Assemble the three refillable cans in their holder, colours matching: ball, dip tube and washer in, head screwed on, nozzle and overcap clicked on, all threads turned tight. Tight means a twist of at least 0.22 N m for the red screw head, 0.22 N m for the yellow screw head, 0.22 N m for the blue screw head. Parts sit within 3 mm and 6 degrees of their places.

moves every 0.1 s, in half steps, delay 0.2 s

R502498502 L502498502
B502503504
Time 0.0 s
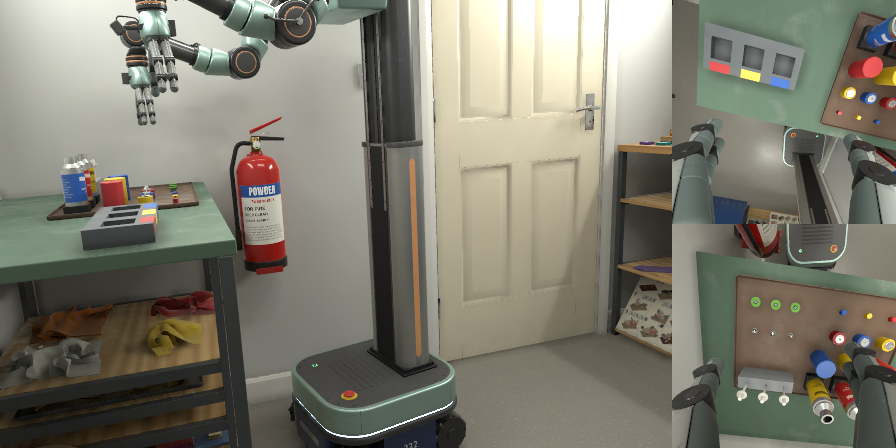C511 R358494648500600500546500411126t500425646i512574647m488574647e427455683 L407479536500600500454500589126t500575645i512426647m488426647e475447571

B508510514
B515520527
B522529539
B528538550
B533546560
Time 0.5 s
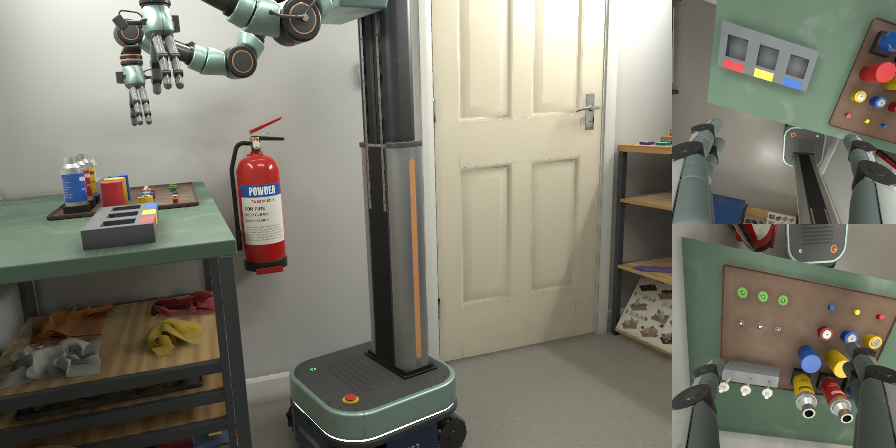C511 R357494630500600499553499415126t500425646i512574647m488574647e424455667 L415479522500600499448501585126t500575645i512426647m488426647e479447559

B535549565
B537553570
B536552569
B535551568
B532546562
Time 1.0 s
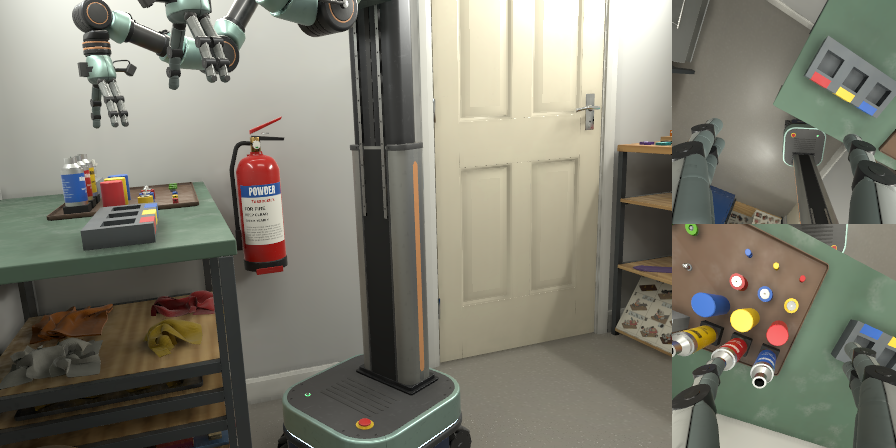C511 R366494557500600500572500431126t500425646i512574647m488574647e422455613 L448480467500600500428500570126t500575645i512426647m488426647e502448521

B528540554
B523532544
L499494510 B518523533
B510512518
hold
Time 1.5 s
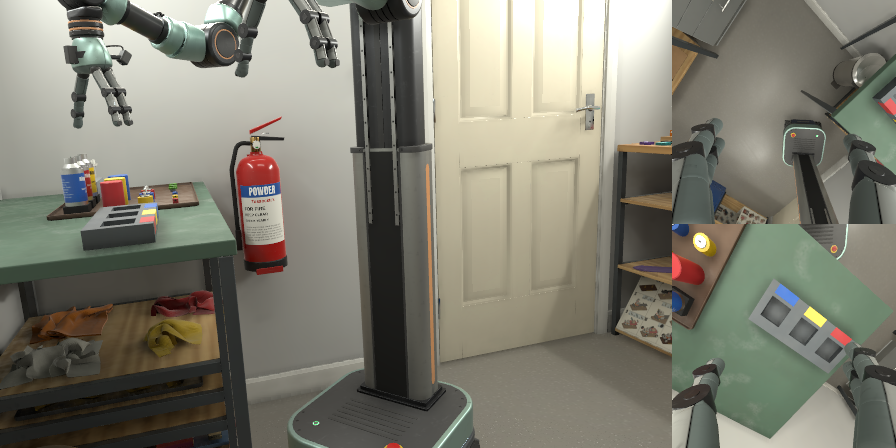C511 R386494506500600501584501445126t500425646i512574647m488574647e429455572 L484480432500600501417499555126t500575645i512426647m488426647e525448497

hold
hold
hold
hold
hold
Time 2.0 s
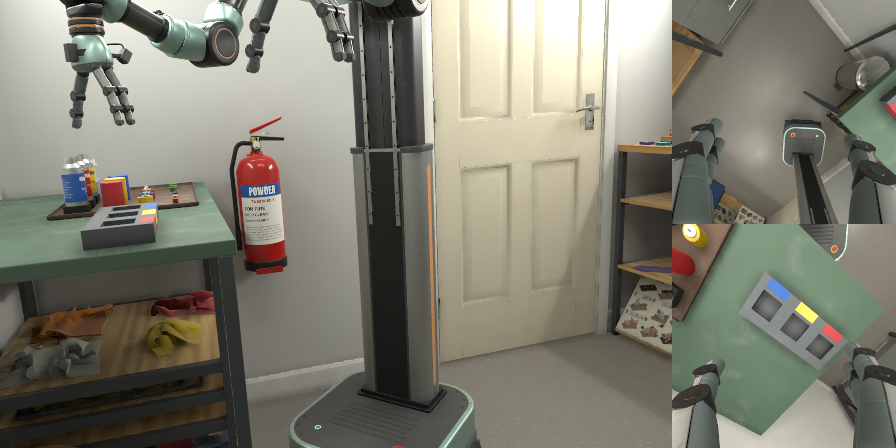C511 R386494506500600500584500446126t500425646i512574647m488574647e429455570 L484479434500600500416500554126t500575645i512426647m488426647e526448496

hold
hold
hold
hold
R484502523498500500500t500507500i500494500m500494500
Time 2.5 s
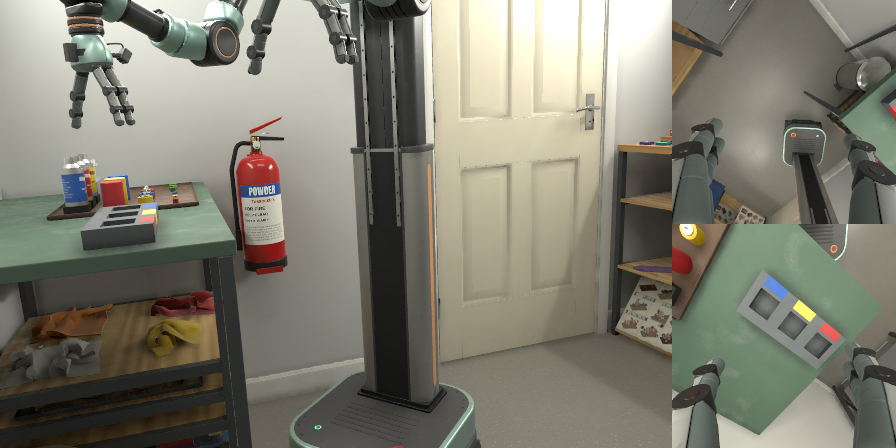C511 R387494505500600500584500446126t500425646i512574647m488574647e430455569 L485479432500600500416500554126t500575645i512426647m488426647e526447495

R468508545496498500500t500512500i500488500m500488500
R452510570t500511500i500489500m500489500
R441508587498498500500t500509499i500490499m500490499
R436506596498496500500t500507500i500489500m500489500
R438504597t500506500i500489500m500489500
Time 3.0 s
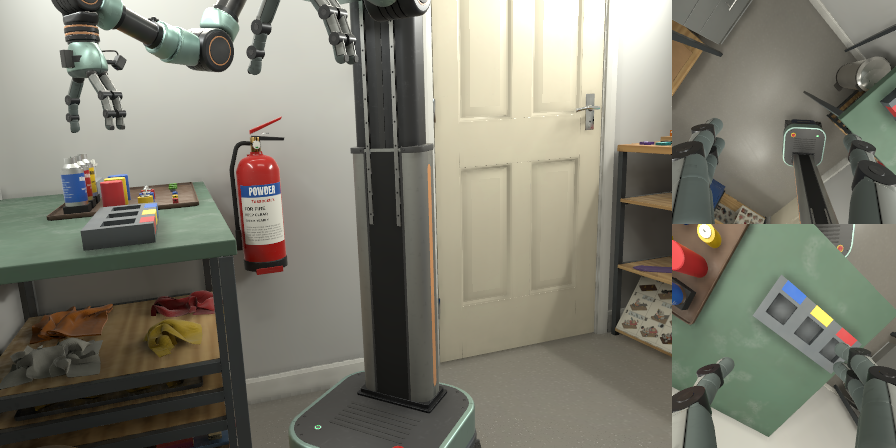C511 R375496521500600498585499448103t500439646i512559647m488559647e421458583 L485479432500600500416500554126t500575645i512426647m488426647e526447495

R440502597502496500500t500506500i500488500m500488500
R442500597t500506500i500489500m500489500
R442498595502498500500t500507500i500490500m500490500
R444498595502498500500t500508500i500495500m500495500
R444500597502498500500t500509500i500496500m500496500
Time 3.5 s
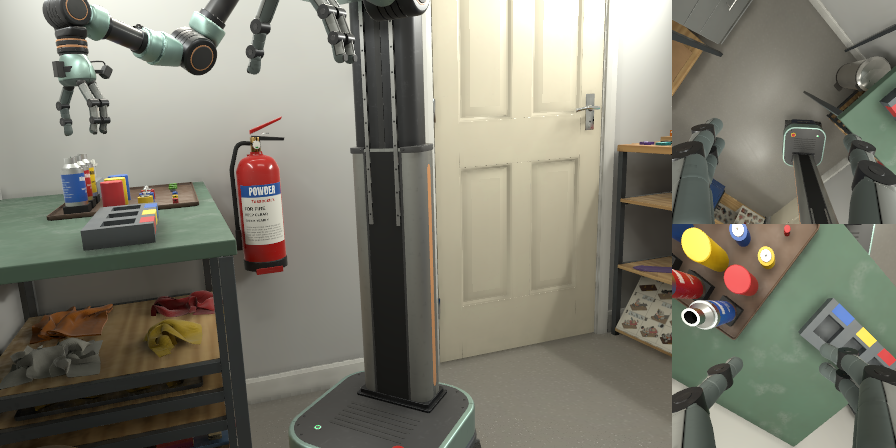C511 R360497545500600499587499450079t500447646i512544647m488544647e407452609 L485479432500600500416500554126t500575645i512426647m488426647e526447495

R442500597502498500500t500509500
R444498597502498500500i500492499m500492499
R444500599t500499500i500499500m500499500
R446504597500498500500t500505499i500496500m500496500
R447508593t500501499i500503500m500503500
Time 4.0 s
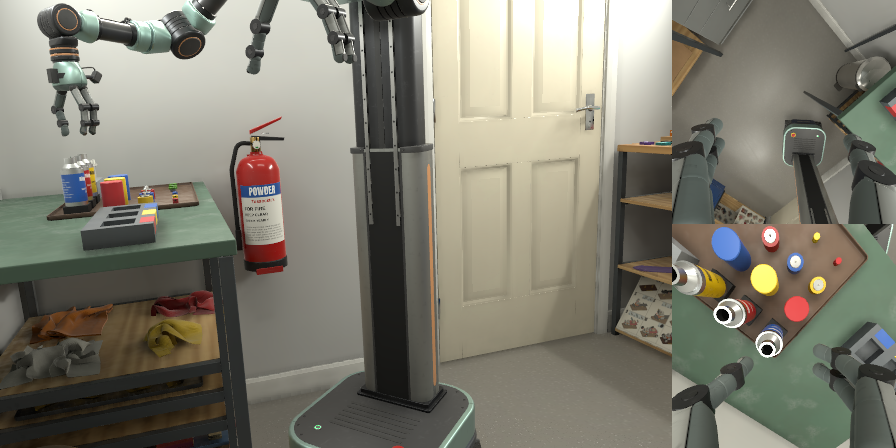C511 R342498574501600500588499452064t500457646i512538646m488538646e397437630 L485479433500600500416500554126t500575645i512426647m488426647e526447495

R458522578500498500500
R472538554t500499500
R488536529
R501526508500500502500
R504514500
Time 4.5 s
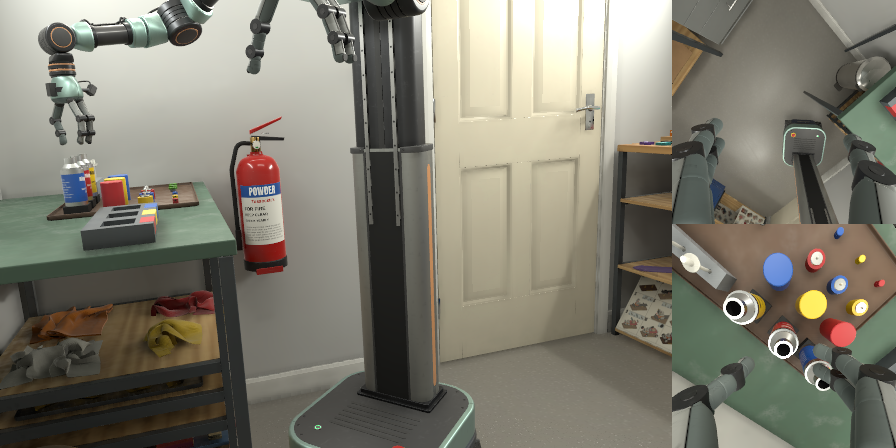C511 R333505589501600500588499453064t500459645i512540646m488540646e396432636 L485479433500600500416500554126t500575645i512426647m488426647e526447495

hold
hold
hold
hold
hold
R504494502
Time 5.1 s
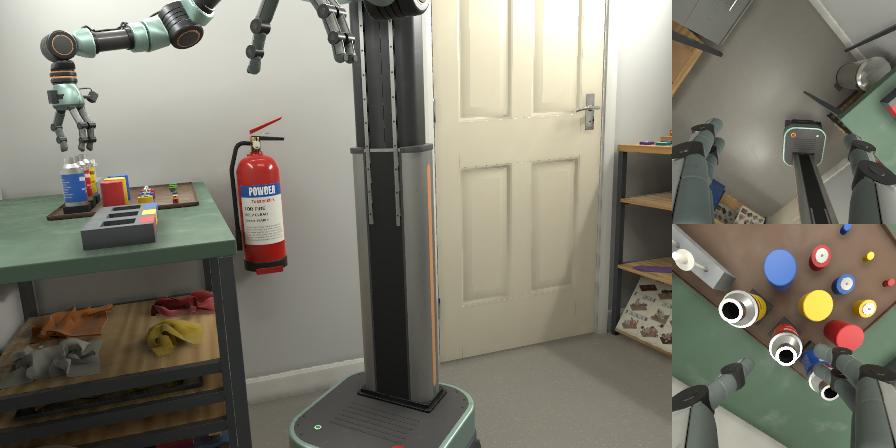C511 R333507589501600500588499453064t500459645i512540646m488540646e396433635 L485479433500600500416500554126t500575645i512426647m488426647e526447495

R506492502
R506494502
hold
hold
R504518500
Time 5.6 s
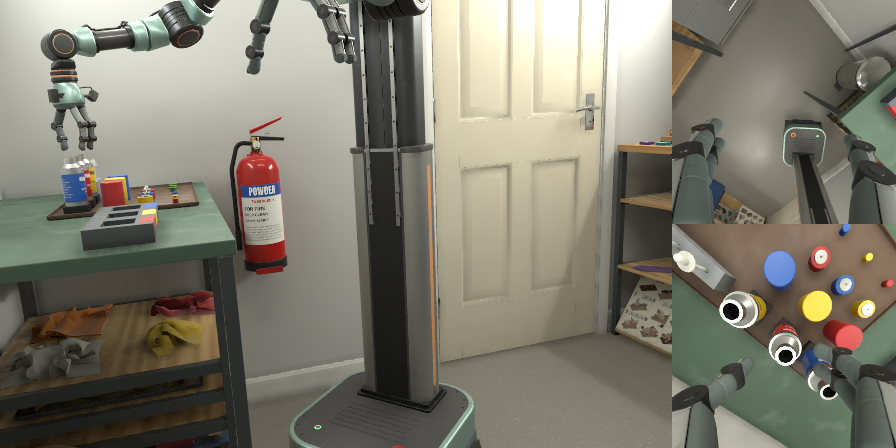C511 R334507589501600500588500453064t500459645i512540646m488540646e396432636 L485479432500600500416500554126t500575645i512426647m488426647e526447495

R504540500
R504556498
R502560498
R504552498
R504536500
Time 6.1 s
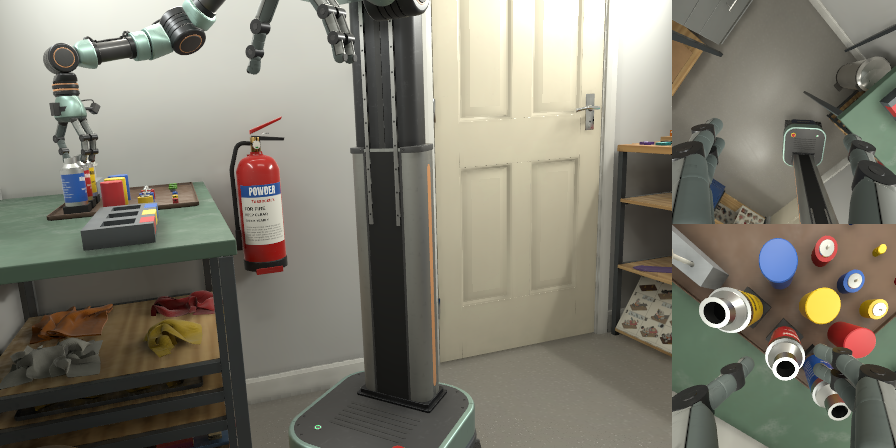C511 R333518589501600500588499453064t500459645i512540646m488540646e399439630 L485479432500600500416500554126t500575645i512426647m488426647e526447495

R502516500
hold
hold
R504496502
Rt500504500i500496500m500496500
Rt500505500i500495500m500495500
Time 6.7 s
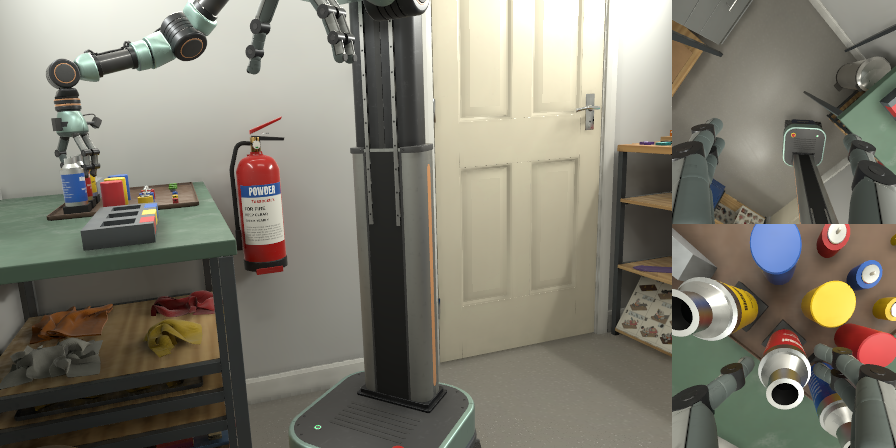C511 R333523588500600500588499453063t500459645i512540646m488540646e400442626 L485479433500600500416500554126t500575645i512426647m488426647e526447495

Rt500505500
Rt500505500i500495500m500495500
Rt500505500i500495500m500495500
Rt500505500i500495500m500495500
Rt500505500i500495500m500495500
Rt500505500i500495500m500495500
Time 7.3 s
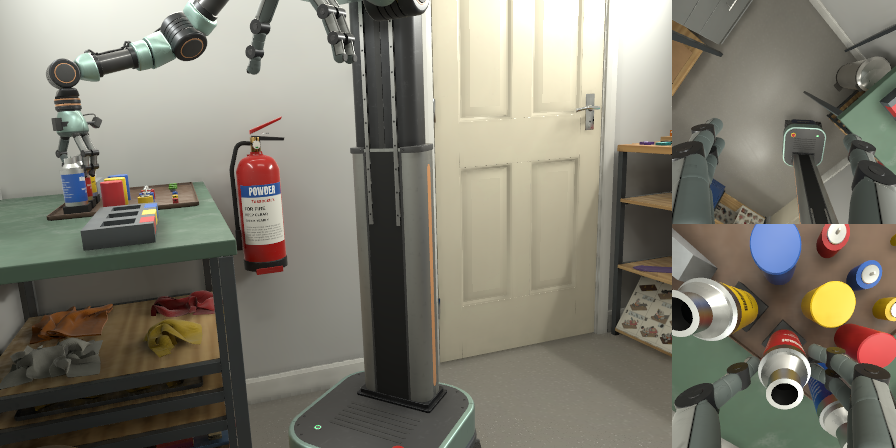C511 R333523588500600500588499453048t500467645i512532646m488532646e400442626 L485479432500600500416500554126t500575645i512426647m488426647e526447495

Rt500499500i500495500m500500501
Rt500501500i500500501
Rt500506499i500497499m500495499
Rt500514497i500492498m500490498
R502492502t500517496i500488497m500487497
R502470502
R506442502t500516496i500487497m500486497
